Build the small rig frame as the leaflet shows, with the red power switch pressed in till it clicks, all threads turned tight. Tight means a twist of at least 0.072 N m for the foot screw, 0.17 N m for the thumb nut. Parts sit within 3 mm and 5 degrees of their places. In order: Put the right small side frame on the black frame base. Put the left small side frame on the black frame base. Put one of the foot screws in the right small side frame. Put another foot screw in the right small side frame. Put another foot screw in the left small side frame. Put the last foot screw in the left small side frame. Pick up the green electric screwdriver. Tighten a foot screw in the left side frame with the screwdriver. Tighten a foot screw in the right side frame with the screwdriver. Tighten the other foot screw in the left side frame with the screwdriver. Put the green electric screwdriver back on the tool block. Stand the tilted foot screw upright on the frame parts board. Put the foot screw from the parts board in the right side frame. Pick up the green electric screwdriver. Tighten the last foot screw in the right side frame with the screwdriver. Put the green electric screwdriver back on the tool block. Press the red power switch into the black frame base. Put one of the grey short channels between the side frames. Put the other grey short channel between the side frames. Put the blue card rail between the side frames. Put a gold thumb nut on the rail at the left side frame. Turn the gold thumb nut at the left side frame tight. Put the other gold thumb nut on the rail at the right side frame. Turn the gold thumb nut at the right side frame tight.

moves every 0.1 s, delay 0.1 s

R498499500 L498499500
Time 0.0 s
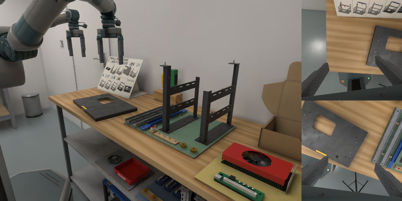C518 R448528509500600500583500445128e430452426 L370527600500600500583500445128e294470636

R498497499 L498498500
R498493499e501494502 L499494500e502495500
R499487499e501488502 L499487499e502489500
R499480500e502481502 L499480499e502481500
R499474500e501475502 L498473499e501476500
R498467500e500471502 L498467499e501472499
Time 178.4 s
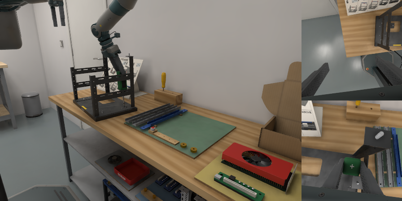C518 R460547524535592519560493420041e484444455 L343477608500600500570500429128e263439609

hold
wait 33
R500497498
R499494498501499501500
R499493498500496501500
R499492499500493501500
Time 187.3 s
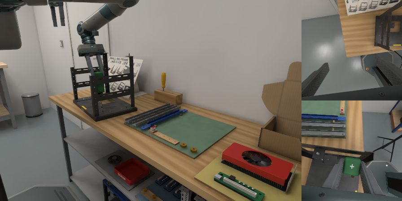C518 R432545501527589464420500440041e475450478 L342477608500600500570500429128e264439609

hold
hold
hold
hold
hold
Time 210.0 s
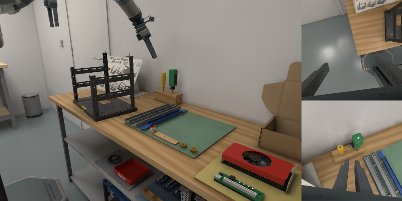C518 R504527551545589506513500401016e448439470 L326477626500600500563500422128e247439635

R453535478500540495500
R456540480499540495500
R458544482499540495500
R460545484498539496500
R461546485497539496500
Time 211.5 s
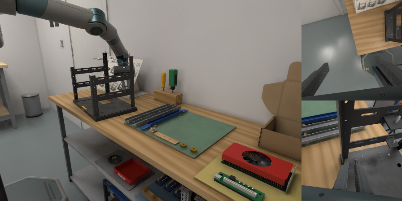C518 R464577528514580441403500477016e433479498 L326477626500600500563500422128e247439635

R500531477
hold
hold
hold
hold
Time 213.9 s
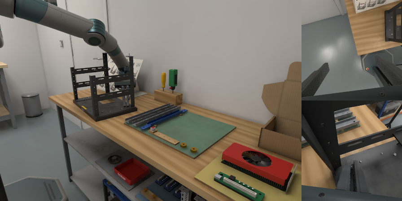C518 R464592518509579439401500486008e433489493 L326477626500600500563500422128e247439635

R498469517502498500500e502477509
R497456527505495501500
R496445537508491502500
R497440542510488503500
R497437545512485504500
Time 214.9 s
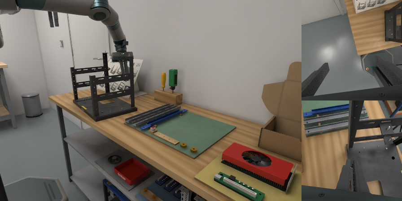C518 R462553546517591462409500459008e439456493 L326477626500600500563500422128e247439635

R495436547513484507500
R494436547512483508500
R494436546512483508500
R495434545512483508500
R498432538511484509500
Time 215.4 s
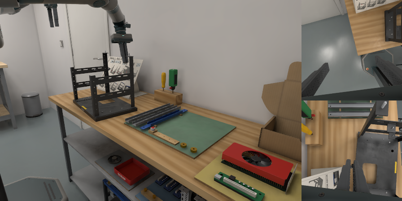C518 R460531563514597479419499442008e438446494 L326477626500600500563500422128e247439635

R502433526511484509500
R511444498510484510500
R520461470510484510500
R526481446508488508500e531492439
R529496433505492506500
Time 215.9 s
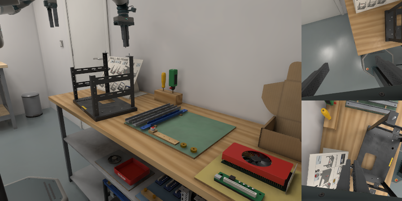C518 R462508570505600495433500425008e440437489 L325477626500600500563500422128e247439635

R528506428
R527510428
R527512428
R527512427
R528513426
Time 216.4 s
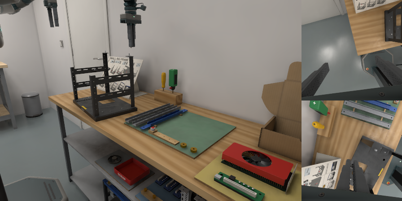C518 R474509544500600500439500421008e450437461 L326476626500600500563500422128e247439635

R528515426
R526521428e505512444
R524527431e502513446
R520538437
R516548444
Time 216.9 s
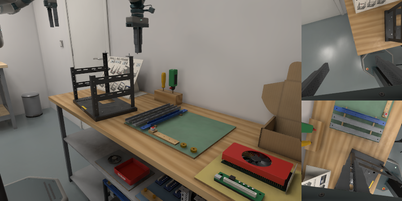C518 R484516516500600500439500421008e453441437 L326476626500600500563500422128e247439635

R511559455
R506566465
R501572475
R497575483
R494576489e500533504
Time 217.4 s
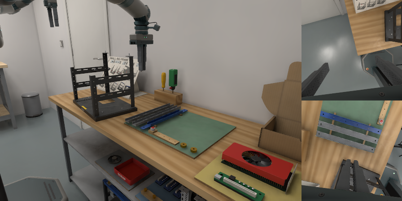C518 R489539499500600500439499421008e453452424 L326476626500600500563500422128e247439635

R493576492
R493576493
R493576493
R493570493
R494560494
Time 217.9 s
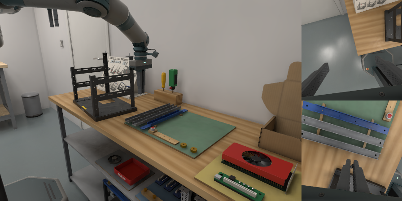C518 R487572496499600499439499421008e453469427 L326477626500600500563500422128e247439635

R496540496
R497522497
hold
hold
hold
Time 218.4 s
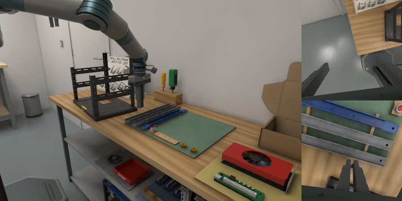C518 R486585495500600500439500421008e452474429 L326476626500600500563500422128e247439635

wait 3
R499499500
hold
hold
B502496496
B509486485
B517472470
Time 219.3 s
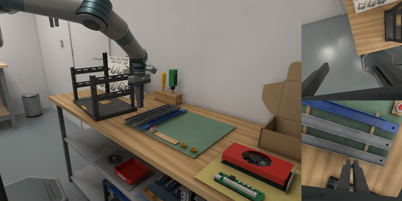C518 R486585494500600500439500421008e453474428 L326477626500600500562500422128e248439635

B522461460
B523458458
B521464463
B514477475
hold
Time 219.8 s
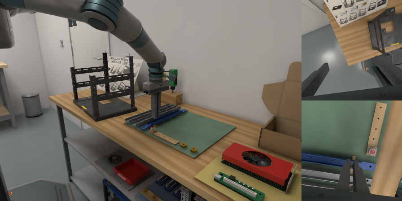C518 R510587457499600500428499431008e465474396 L371476609499600501551501414128e293439631

R490490506
hold
hold
hold
hold
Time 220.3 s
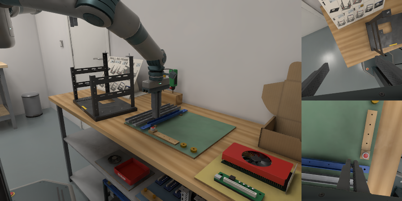C518 R507584458500600499428500431008e465474397 L368477611500600500550499414128e293439631

hold
hold
hold
hold
hold
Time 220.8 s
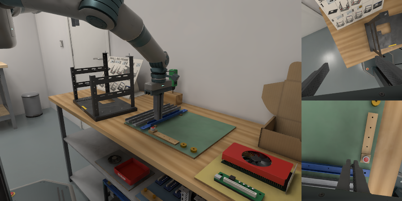C518 R508585457500600500428500431008e465474397 L369476610500600500550500414128e293439631

hold
hold
R505499488
R511498476
R519497460
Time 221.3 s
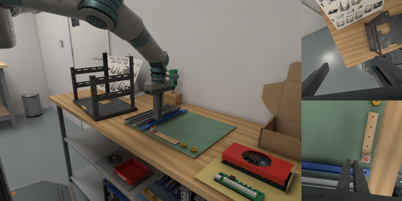C518 R508585456500600500428500431008e465474397 L370477610500600500550500413128e293439631

R525497449
R529497441
R531497439
R531500440
R528505444
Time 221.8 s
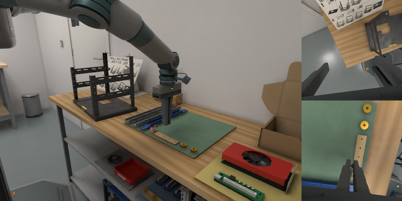C518 R518584438499600500428500431008e463475388 L370476610500600500550500414128e293439631

R521517458
R513526472
R506524486
hold
R500505497500500499500
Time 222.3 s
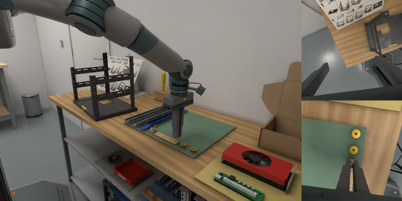C518 R526592422499600500428500431008e461481388 L370476610500600500550500414128e293439631

hold
hold
hold
R496502503
R494505505
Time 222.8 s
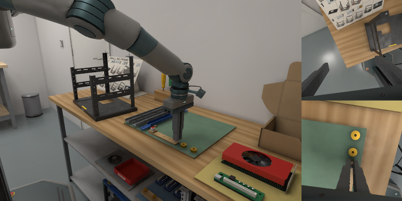C518 R526592422500600500428500431008e461481388 L370476610500600500550500414128e293439631

R494505506
hold
hold
hold
hold
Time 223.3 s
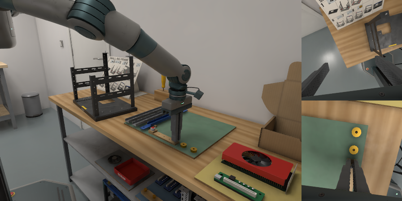C518 R525594423500600500428500431008e461482388 L370476610500600500550500414128e293439631

hold
R499501499
R499502499
R499503499
R499501499
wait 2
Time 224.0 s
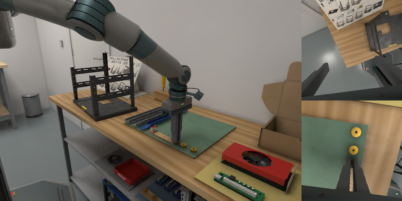C518 R525595423500600500428500431008e461482388 L370476610500600500550500414128e293439631

R499500499500499500509
hold
R499499499
R499499499500500500509
hold
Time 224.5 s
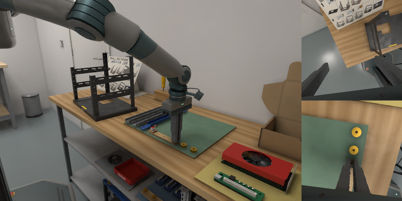C518 R525595423500600500428500430009e461482388 L370476610500600500550500414128e293439631

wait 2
R500499499
hold
R500499499
R500499499
R500499498
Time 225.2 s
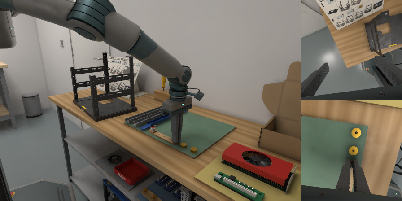C518 R525595423500600500428500430009e461482388 L370476610500600500550500414128e293439631

R500499498
R500499498
R500499498
hold
R500500499
